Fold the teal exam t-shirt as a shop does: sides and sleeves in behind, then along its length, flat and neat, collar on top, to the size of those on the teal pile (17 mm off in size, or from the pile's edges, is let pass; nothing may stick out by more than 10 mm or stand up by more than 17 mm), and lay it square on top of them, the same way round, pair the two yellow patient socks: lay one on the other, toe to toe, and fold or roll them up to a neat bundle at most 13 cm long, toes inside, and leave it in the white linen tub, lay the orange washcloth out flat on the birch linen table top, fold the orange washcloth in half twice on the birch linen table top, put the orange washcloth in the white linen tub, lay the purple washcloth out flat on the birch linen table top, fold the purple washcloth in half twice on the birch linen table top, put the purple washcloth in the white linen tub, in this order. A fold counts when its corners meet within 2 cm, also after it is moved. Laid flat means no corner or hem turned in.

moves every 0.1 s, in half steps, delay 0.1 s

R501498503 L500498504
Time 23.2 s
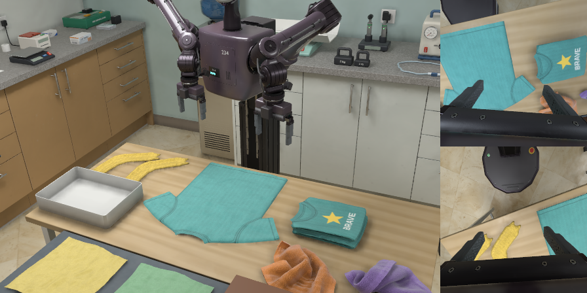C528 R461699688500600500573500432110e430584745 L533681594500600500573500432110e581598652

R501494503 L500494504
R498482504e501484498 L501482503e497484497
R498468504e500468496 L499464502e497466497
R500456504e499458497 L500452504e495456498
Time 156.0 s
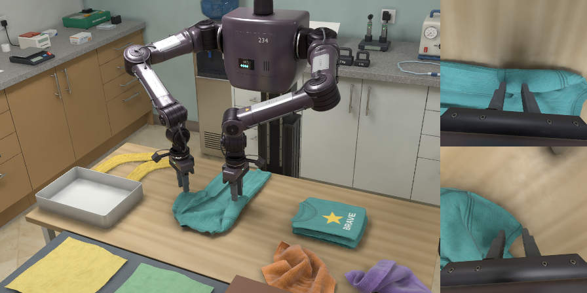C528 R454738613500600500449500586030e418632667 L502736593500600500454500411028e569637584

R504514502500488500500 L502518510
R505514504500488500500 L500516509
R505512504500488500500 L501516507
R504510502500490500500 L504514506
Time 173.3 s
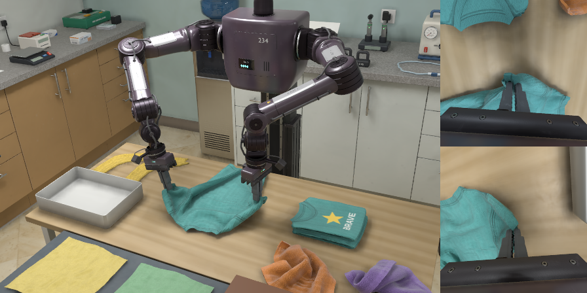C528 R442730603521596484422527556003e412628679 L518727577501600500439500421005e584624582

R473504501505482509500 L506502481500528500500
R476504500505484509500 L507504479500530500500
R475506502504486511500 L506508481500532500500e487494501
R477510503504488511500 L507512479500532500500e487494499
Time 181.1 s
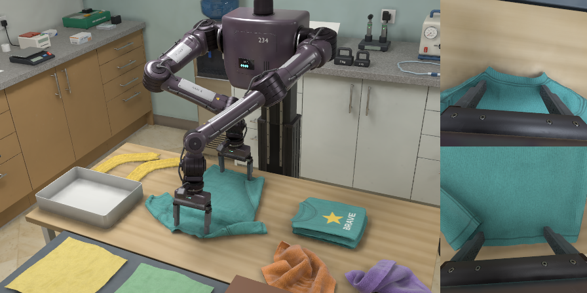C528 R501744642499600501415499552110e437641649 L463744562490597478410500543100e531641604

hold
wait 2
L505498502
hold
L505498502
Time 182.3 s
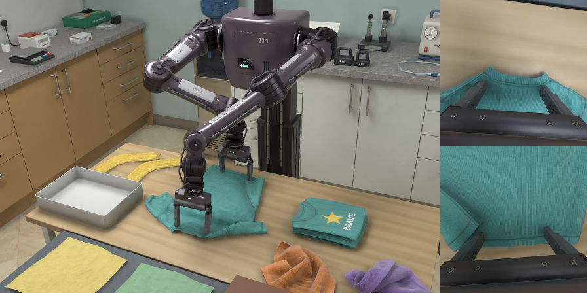C528 R501744642499600501415499552110e437642649 L463744562490597478410500543100e531641604

R502504501
R502504501
R502504501 L504500502
R502504501
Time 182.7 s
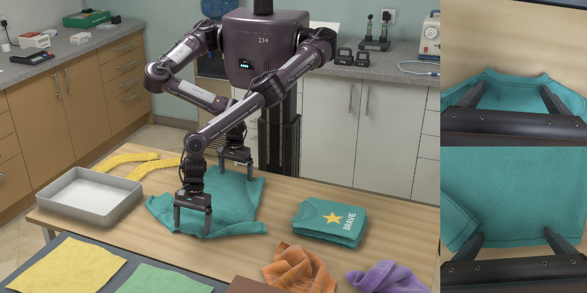C528 R501745642499600501415499552110e437642650 L463745562490597478410500543100e531642604

hold
L504500502
hold
R501504503 L504500502
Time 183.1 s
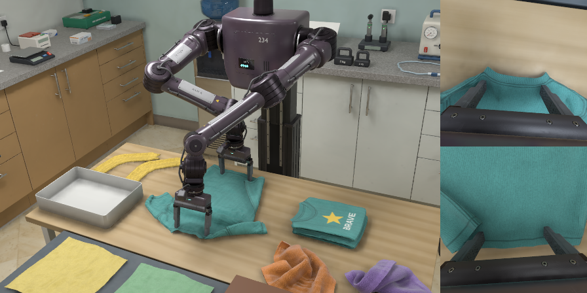C528 R502745642500600500415500552110e437642650 L463745561490597478410500543100e531642605

L504502502
hold
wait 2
R504504506
R504504511500498500500
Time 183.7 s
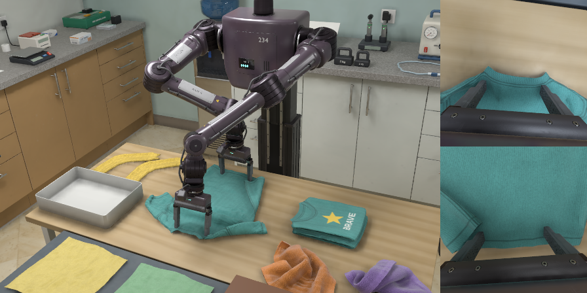C528 R502745642500600500415500552110e437642650 L463745561490597478410500543100e530643605

R505504513
R504504515502496501500
R505504518
R505504518500498500500 L505500502
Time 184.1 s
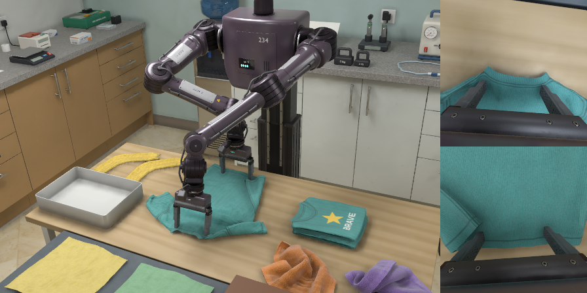C528 R502745644500600500414500551110e437643650 L463745561490597478410500543100e530643605

R505504518500496500500
R505504518
R507504518502496501500 L504502502
R507504518
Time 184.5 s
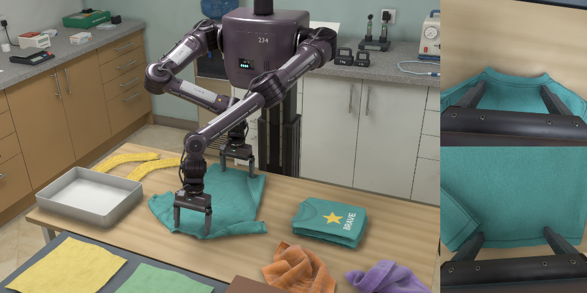C528 R503745647500600500413500549110e437643650 L463745561490597478410500543100e531642605

R507504518500496500500
R505504518
R505504518502496501500
R506504516
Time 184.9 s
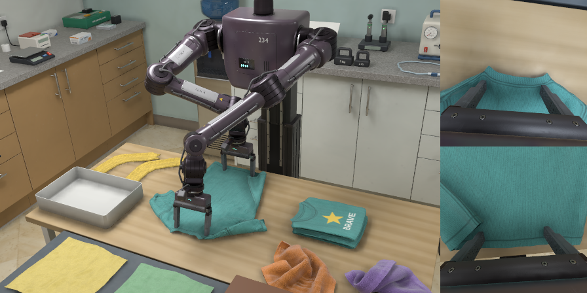C528 R504745650499600499412500547110e438644649 L463745561490597478410500543100e530643605

R506504516 L505500502
R505504513503498499500
R504504511
hold
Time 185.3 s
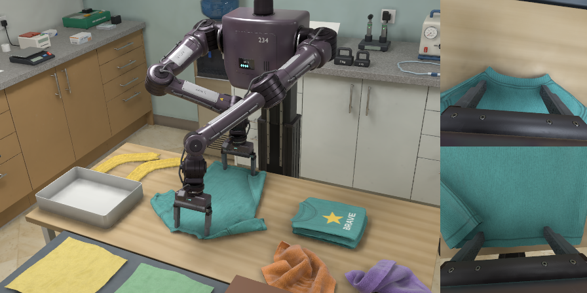C528 R505745651500600500411500546110e438645649 L463745561490597478410500543100e531642605

hold
hold
R501494507502500501495 L506490501500500500495
R501486507 L509480500
R501480503 L513474501503500499500
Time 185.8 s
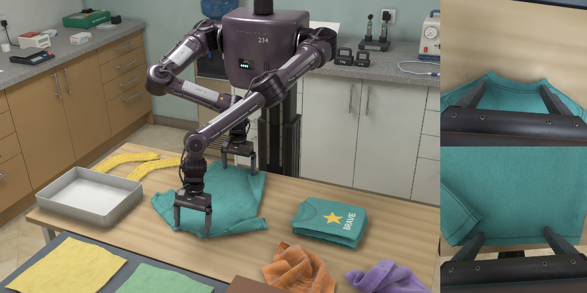C528 R505745652500600500411499546110e439644649 L464744561490597478410500543100e531642604

R500478500 L515474505
R498480499 L515476505503500499500
R494482499501500498495 L516478507503500499495
R489484500499500497500 L522478510505502498500
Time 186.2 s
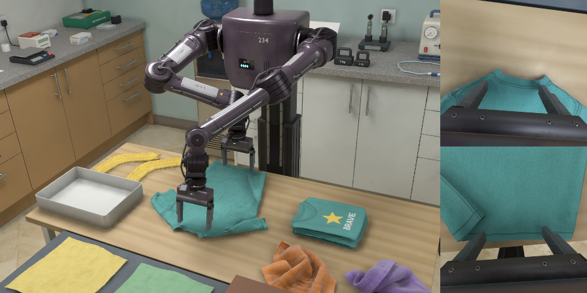C528 R504740652500600501411499546100e438642649 L466739562491598480410500543090e534637600

R486488498499500497495 L529480515508504497495
R478488495499500497500 L539482521509504495500
R471488492497500497495 L549482528509506495495
R465490491 L557480534506506496500
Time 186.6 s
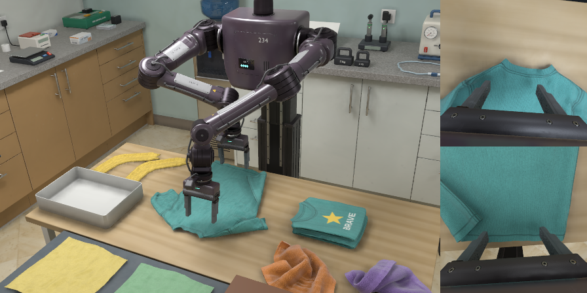C528 R500737651502600500411502546090e432639653 L473735565493599486411500546080e540633595

R458490491499500497495 L561482540506506496495
R456490490497500497500 L566484544509504495500
R453492488497500497495 L569486547509504495495
R453494488499500497500 L567488551509506495500
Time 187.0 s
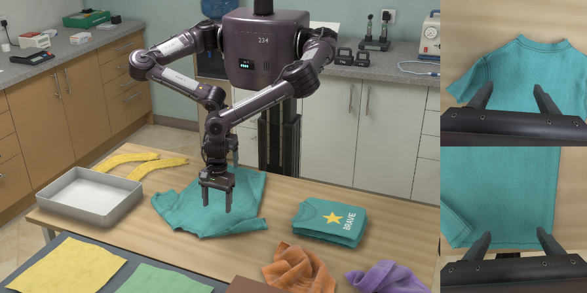C528 R490735648505600498411505546080e423634661 L486731574495600491413500549070e553627587

R455494487499500497495 L566490553509506495495
R462496488497500497500 L563492551509506495500e539488486
R467498490497500497495e481484533 L556494551509506495495
R474500491499500497500 L548498556505504493500
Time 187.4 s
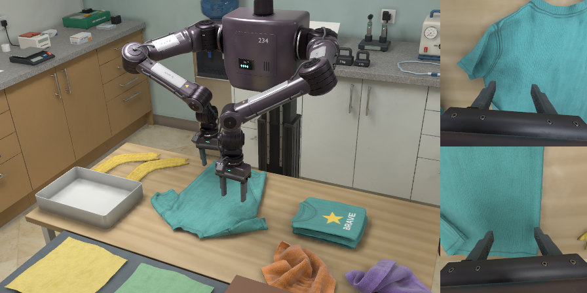C528 R481735646507600497411508546070e416631672 L500729585499600498415500553060e565624583

R476502490497500497495 L539502561501504494495
R477506492497500497500 L528504571496504494500
R479508493497500497495 L520504579496504494495
R482510492499500497500 L515506585496504494500
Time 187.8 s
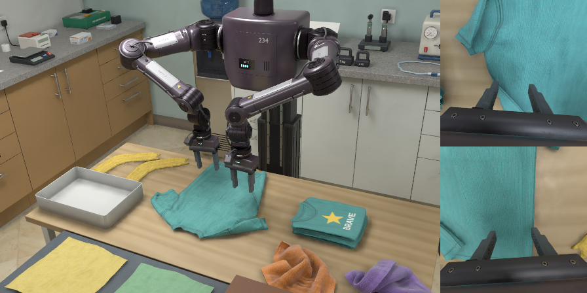C528 R475735643510599495412511545060e412629678 L508730599503600497417504556050e568624583

R484510493500500496495 L511510585496504494495
R485512494498500495500 L507510584496504494500
R488512493497500497495 L502510580496504494495
R490512493499500497500 L499510572498504495500e442514523
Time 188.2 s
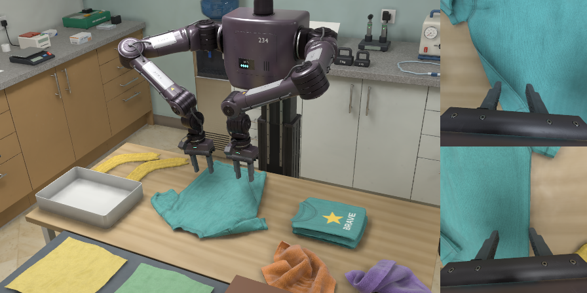C528 R471738641513599494412515545050e411629682 L510732617507600494419510558040e560628585

R493512495497500497495 L498512560498504495495e441502525
R495512496 L499514548497504497500e446494524
R499510497498500499495 L497514536499502497495e458496521
R501510498 L498516530e473512517
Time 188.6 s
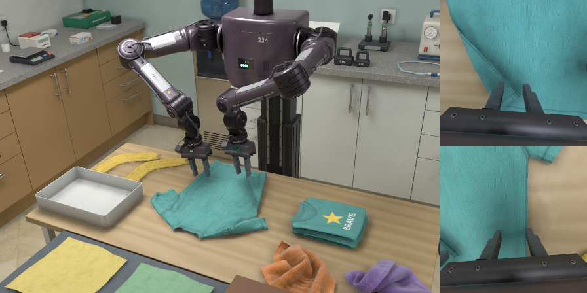C528 R469741640515599492412517545040e410631684 L509735630511599491421514560030e547629590

R501510498500500500495 L498520525500500500495
R502510496 L497522523
R502510496500500500495 L496524520499500502495
R501510498 L495526515
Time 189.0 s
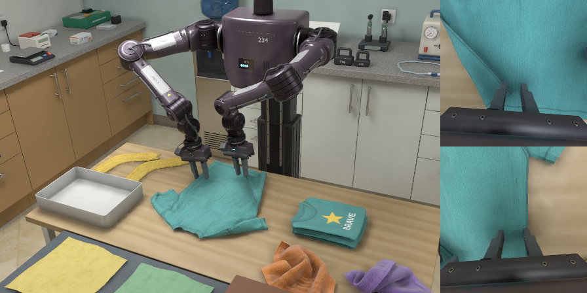C528 R469744639516598493412517545030e411632683 L508739635511599491421514560020e542632594

R502508501500500500495 L497524512500500500495
R502504501 L499514508
R504504502500500500495 L501504503500500500495
hold
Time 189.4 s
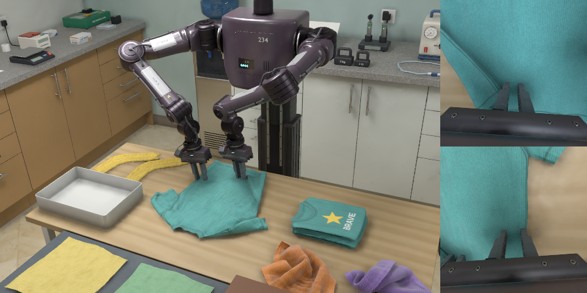C528 R469745639516599493412517545020e411633683 L507744637511599491421514560010e539636596

R504504500500500500495
hold
R504502502500500500495
L501500498
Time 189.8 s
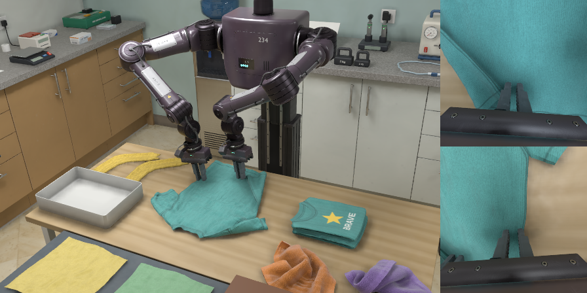C528 R469745639515599493412517545010e411633682 L507744637511599491421514560010e539636596

R504502502500500500497 L501500498500500500503
L500498500500500500503
R504500502 L502498501500500500503
L502498501500500500503
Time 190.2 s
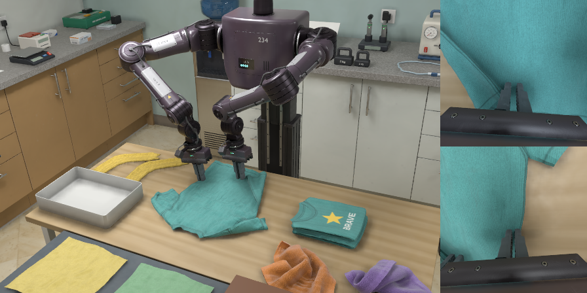C528 R469745639515599493412517545004e411633682 L506744637511599491421514560010e539636596

L502500501500500500496
hold
hold
hold
hold
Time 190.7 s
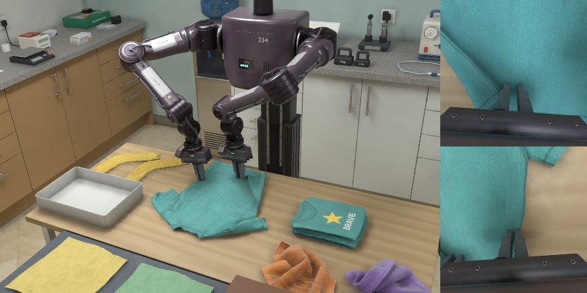C528 R469745639515599493412517545004e411633682 L506744637511599491421514560007e539636596

hold
R504502502
R504504502
L502498501499500502503
L503498499499500502503
L503500499500500500503
L502500501500500500503
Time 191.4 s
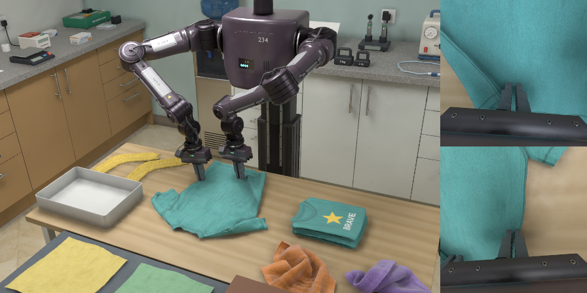C528 R469745639515599493412517545004e411633682 L506744637511599491421514560007e539636596

hold
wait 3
L504498500500500500503
L504498500500500500503
L502500501500500500503
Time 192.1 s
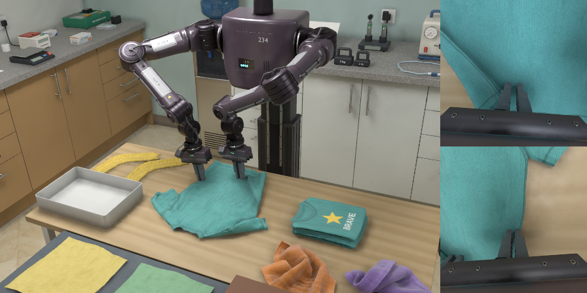C528 R469745639515599493412516545004e411633682 L506744637511599491421514560010e539636596

L502500501500500500503
L502498501500500500497
L502498501500500500496
hold
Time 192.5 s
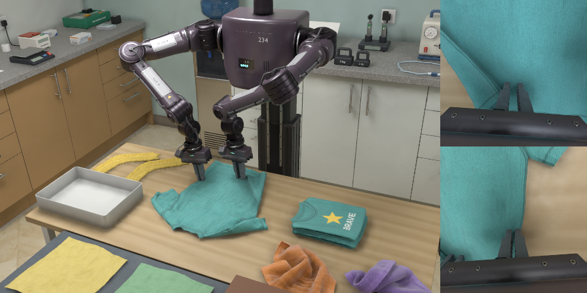C528 R469745639515599493412516545004e411633682 L506744637511599491421514560013e539636596

hold
L502504501505502504500
L502506501507504509500
L504506500509506510500
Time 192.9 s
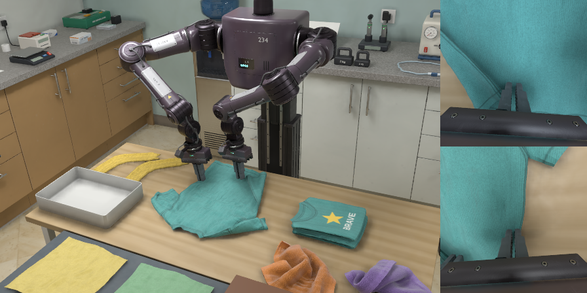C528 R469745639515599493412517545004e411633682 L506744637510599492422513561007e540636595

L504506500509506510500
L504504500509504510500
L508500501507502509497
L512500499
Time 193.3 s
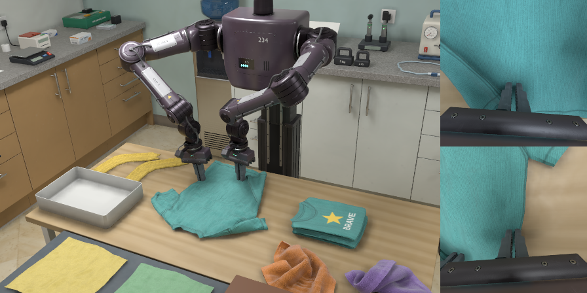C528 R469745639515599493412516545004e411633682 L507745637502600499424502564007e547636591

L515500496
L519500497
L525500498
L528500495500502500507
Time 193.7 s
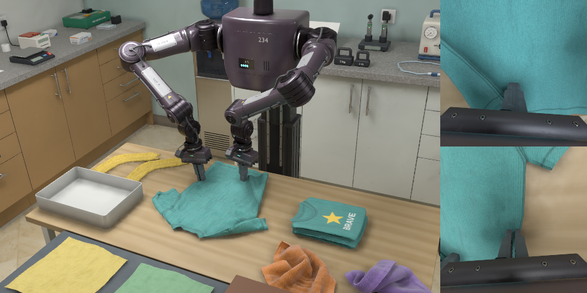C528 R469745639515599493412517545004e411633682 L509745636500600500424500565000e551636589

L531500494
L533500495
L535500496
L537500494
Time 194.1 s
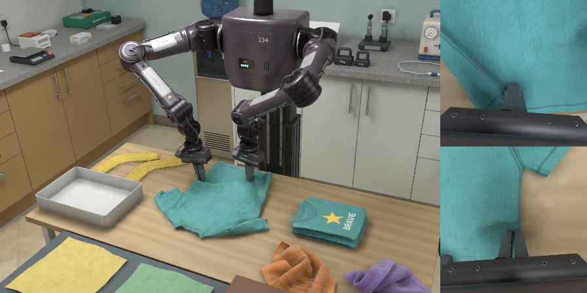C528 R469745639515599493412517545004e411633682 L516745635500600500424500565000e555635587

L537500494
L535500494e524490491
L535500494e523490493
L535500496
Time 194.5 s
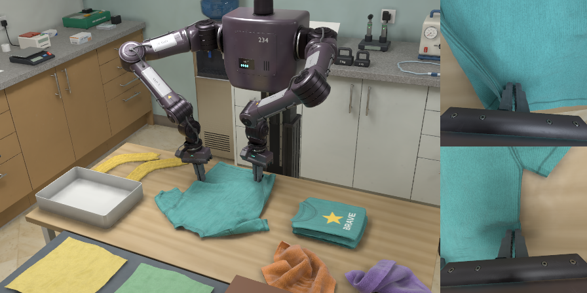C528 R469745639515599493412517545004e411633682 L523745633500600500424500565004e561634585

L533500495e536504492
L533500495e546516494
L532500497e546514494
L532500497e545514498
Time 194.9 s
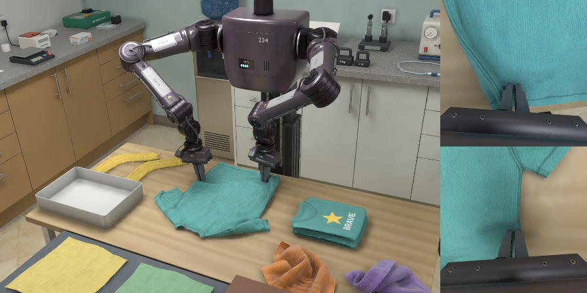C528 R469745639515599493412517545004e411633682 L530745632500600500424500565004e569635583

L532502497e551518498
L534500497e549510497
L536500498e548508499
L535500496e553512504
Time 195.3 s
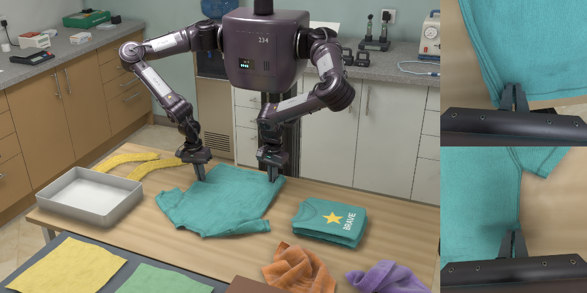C528 R469745639515599493412517545004e411633682 L537745631500600500424500565004e580637583

L534500497e550508505
L532502497e550508506
L532500497e554512511
L530500496e552510512
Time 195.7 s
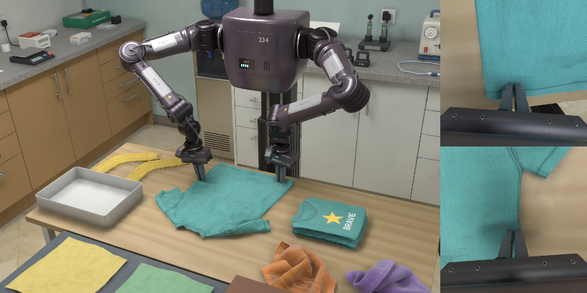C528 R469745639515599493412517545004e411633682 L544745630500600500424500565004e591639584

L528502495e545504511
L526500496e543502512
L524500495e538502512
L520502494
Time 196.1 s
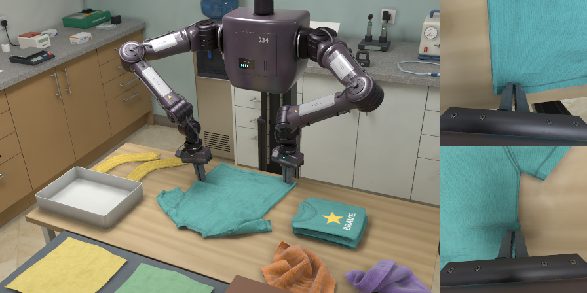C528 R469745639515599493412517545004e411633682 L550745629500600500424500565004e602641587

L517500492500498500500
L515492491500496500500
L512482492500494500500
L509468493500494500500
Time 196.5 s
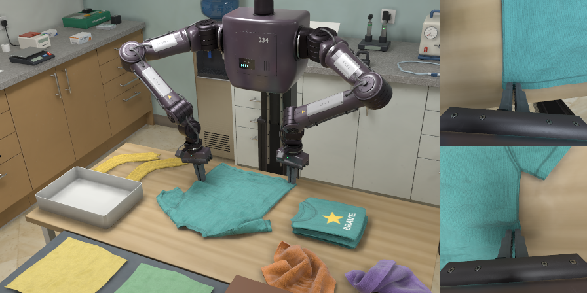C528 R469745639515599493412517545004e411633682 L554745627500600500423500564004e608640588

L507464494500494500500
L503476497
hold
hold
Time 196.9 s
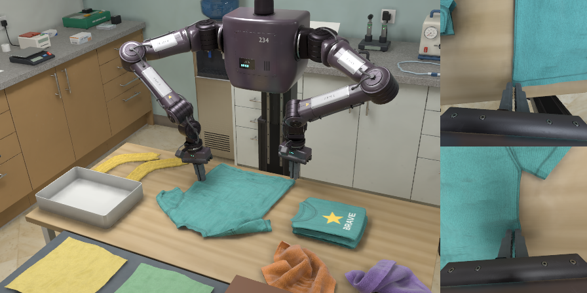C528 R469745639515599493412517545004e411633682 L555739626499600500421499561004e612636589

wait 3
L499500502
hold
L499500502
hold
hold
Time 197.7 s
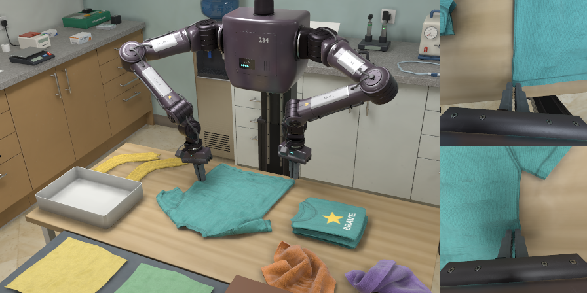C528 R469745639515599493412517545004e411633682 L555739626500600500421499561004e612636589

L492492488500494500500
L484486471500488500500
L479484463498484499500
L478484460499482497500
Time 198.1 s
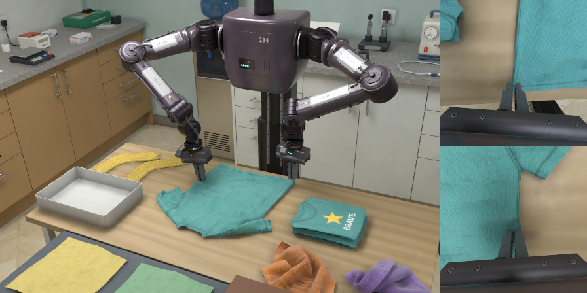C528 R469745639515599493412517545004e411633682 L553737622500600500417500556004e612635589

L474484456500482500500
L471484452500480500500
L469484451500478500500
L465486450500476500500
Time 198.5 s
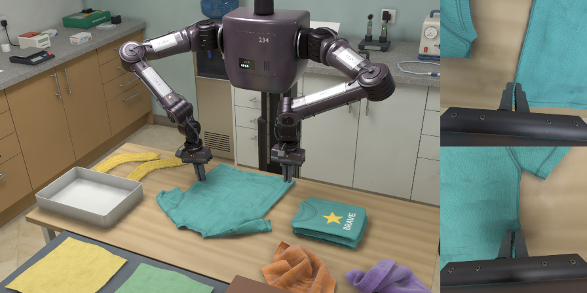C528 R469745639515599493412517545004e411633682 L547733611500600500410500543004e609632587

L461488450500476500500e468488488
L459492449498476499500
L454496450498474499500
L450500450500474500500
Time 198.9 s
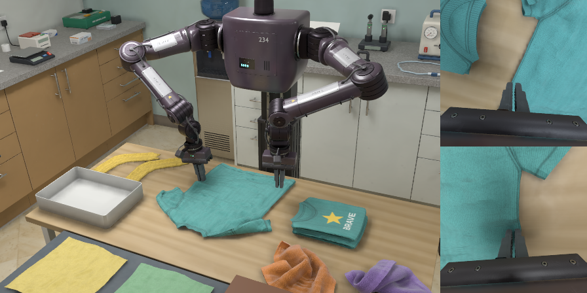C528 R469745639515599493412517545004e411633682 L538731600501600500403501525004e603630585

L444502449499474502500
L440506448499476502500
L437510450500476500500
L437514455500476500500
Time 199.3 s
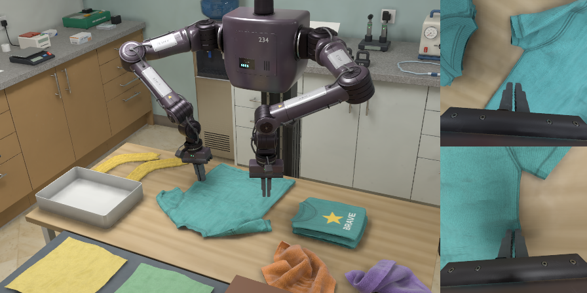C528 R469745639515599493412517545004e411633682 L525733588500600500400500506004e593632583

L445516461498476499500
L453516467498476499500
L467514477499478502500e458508501
L479514482499482502500
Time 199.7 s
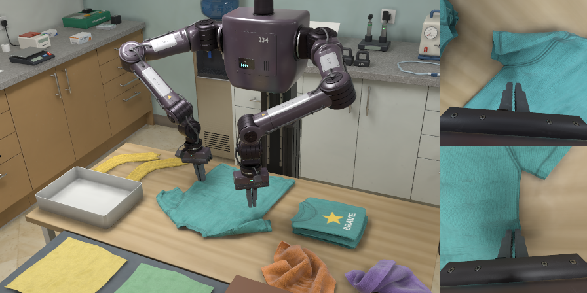C528 R469745639515599493412517545004e411633682 L513736580501600500401501487004e580635583

L489514486499486502500
L495516491500492500500
L500516491498494499500
L503516493498494499500
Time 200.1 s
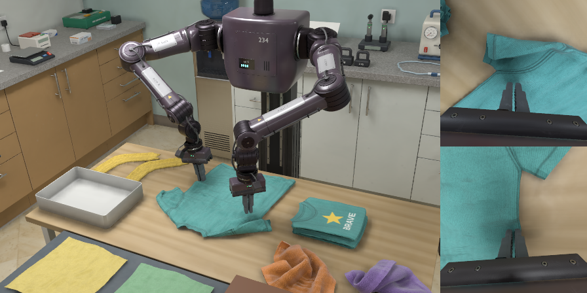C528 R469745639515599493412517545004e411633682 L511740577501600500402501478004e576637583

L505516493499496502500
L504512495499496502500
L503506497
L502502501
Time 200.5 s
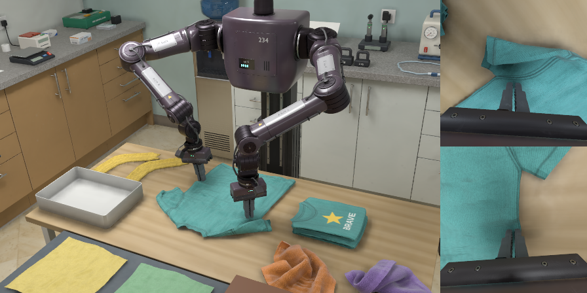C528 R469745639515599493412517545004e411633682 L511743575500600500403500475004e576639583

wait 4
L502498501
hold
hold
L504500500
L506504496
